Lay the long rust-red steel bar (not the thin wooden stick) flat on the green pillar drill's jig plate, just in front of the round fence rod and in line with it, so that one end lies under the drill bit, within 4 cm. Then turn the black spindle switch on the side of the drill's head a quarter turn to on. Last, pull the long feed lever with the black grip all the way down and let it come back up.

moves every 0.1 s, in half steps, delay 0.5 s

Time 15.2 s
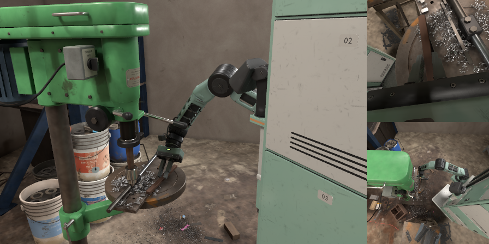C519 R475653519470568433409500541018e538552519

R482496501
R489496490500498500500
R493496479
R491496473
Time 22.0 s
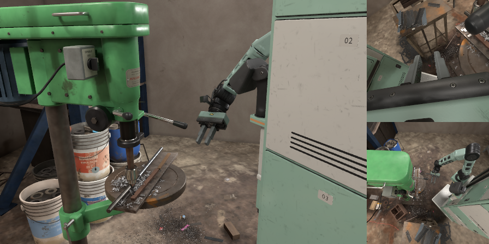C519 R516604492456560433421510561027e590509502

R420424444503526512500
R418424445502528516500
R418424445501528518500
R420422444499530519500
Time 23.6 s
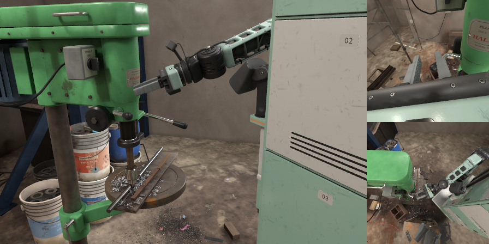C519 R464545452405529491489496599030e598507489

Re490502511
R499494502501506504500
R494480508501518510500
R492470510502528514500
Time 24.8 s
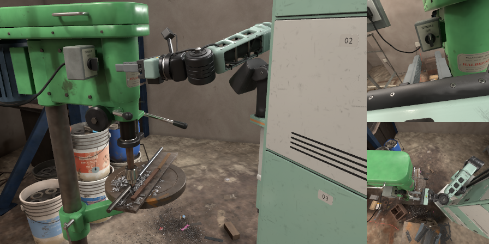C519 R456529455407502537537499593030e583513478

R491498504
R478498510
R456498520
R441498526
R433498530
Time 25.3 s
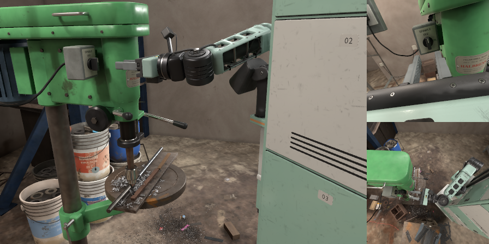C519 R456528456408500540540500592030e582514477

R435498529
R448500522
R461498518
R478498510
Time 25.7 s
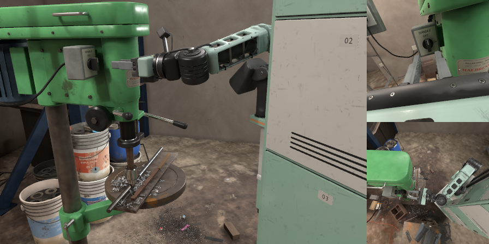C519 R452528458408500540540500592030e579515476

R487498507
R494500501
hold
hold
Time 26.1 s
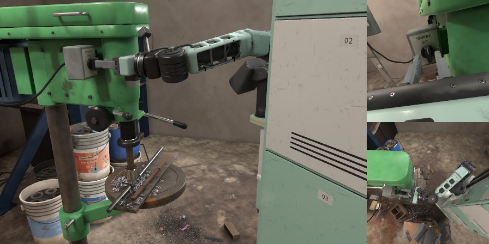C519 R439528464408500540540500592030e570520476

R502498500500500500471
hold
hold
hold
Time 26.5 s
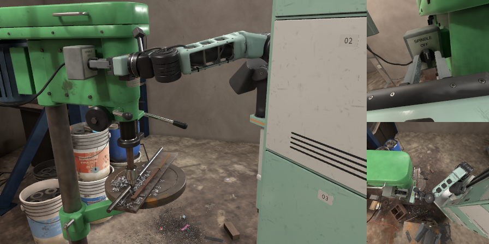C519 R436528465408500540540500592030e567521476

hold
hold
hold
hold
R501498498476502512500
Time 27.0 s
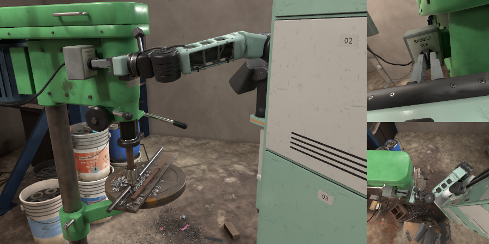C519 R436527465408500540540500592012e567521476

R501498498448502524500
R501498498421502537500
R501498498406502543500
R501498496398502547500
R501498496398502547500
R499498494400502544500
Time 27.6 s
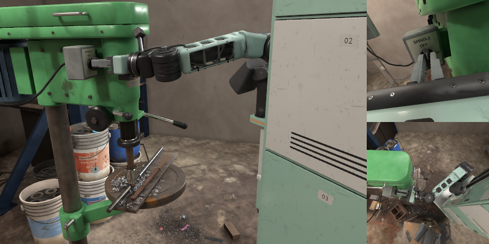C519 R436527465408501540539510591012e567521476

R499496494405502541500
R499496494416500536500
R498494492434500531500
R498494492460500521500
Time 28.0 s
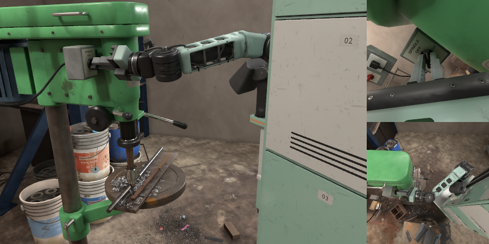C519 R436528466408501539528571564012e567521477

hold
R498492492497498503500
hold
hold
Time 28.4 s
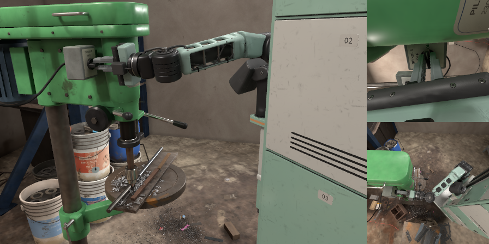C519 R436528466409501540505599510011e567521478

hold
hold
hold
hold
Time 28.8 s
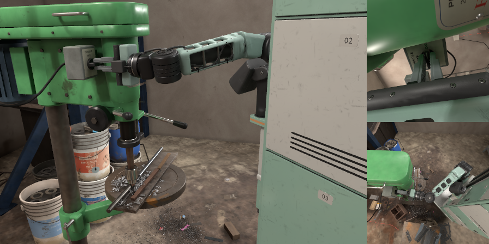C519 R436528466409500541500600500011e567521478

hold
hold
hold
hold
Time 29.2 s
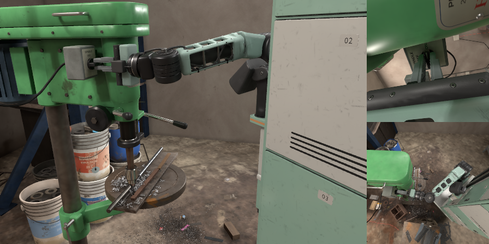C519 R436528466409500541500600500011e567521478

hold
hold
hold
hold
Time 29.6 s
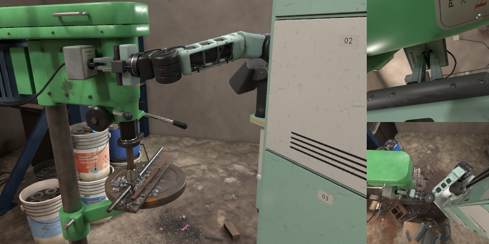C519 R436528466409500541500600500011e567521478

hold
hold
hold
hold
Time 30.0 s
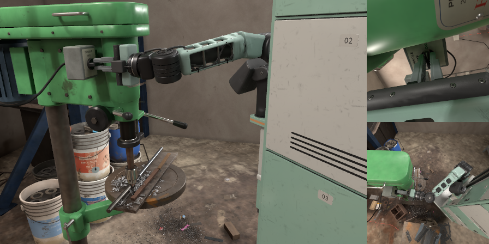C519 R436528466409500541500600500011e567521478

hold
hold
hold
hold
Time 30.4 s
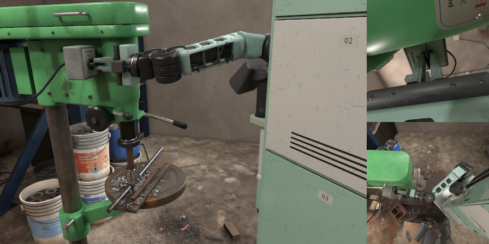C519 R436528466409500541500600500011e567521478

hold
hold
hold
hold
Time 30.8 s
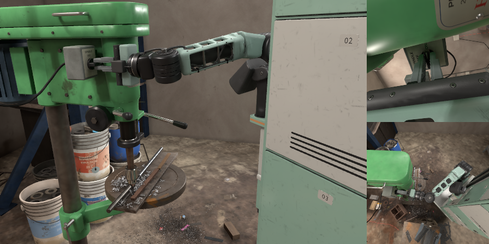C519 R436528466409500541500600500011e567521478

hold
hold
hold
hold
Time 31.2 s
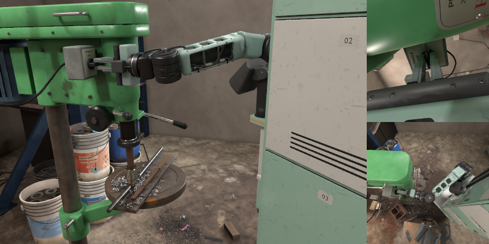C519 R436528466409500541500600500011e567521478

hold
hold
hold
hold
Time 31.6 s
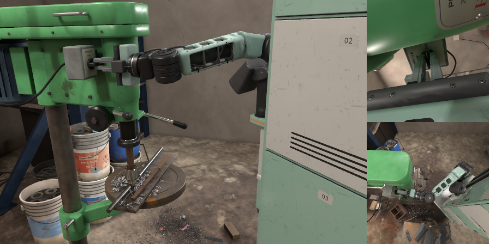C519 R436528466409500541500600500011e567521478

hold
hold
hold
hold
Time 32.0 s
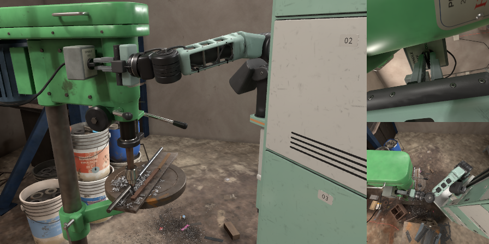C519 R436528466409500541500600500011e567521478

hold
hold
hold
hold
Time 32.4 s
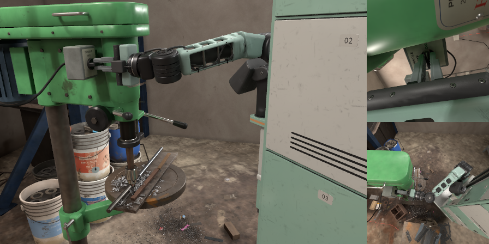C519 R436528466409500541500600500011e567521478

hold
hold
hold
hold
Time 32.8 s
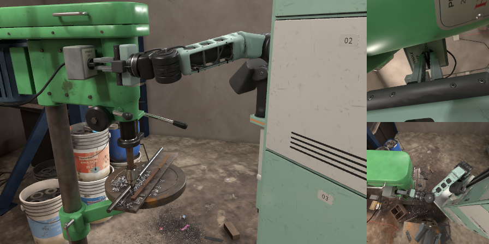C519 R436528466409500541500600500011e567521478

hold
hold
hold
hold
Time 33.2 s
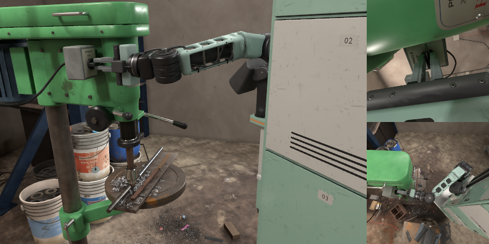C519 R436528466409500541500600500011e567521478

hold
hold
hold
hold
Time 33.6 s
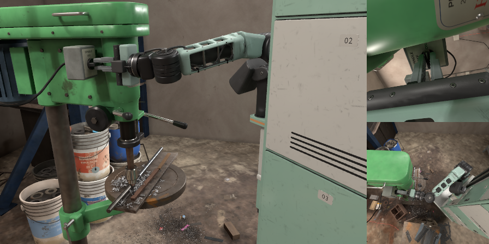C519 R436528466409500541500600500011e567521478

hold
hold
hold
hold
